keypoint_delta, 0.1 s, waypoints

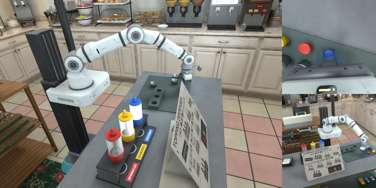R 274 662 1085, -1 100 1, 10 1 -100, 34. Base. Camera 690, -3 54 84, 100 6 0

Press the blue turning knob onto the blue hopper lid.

R497475496502500487499499514 B500500500
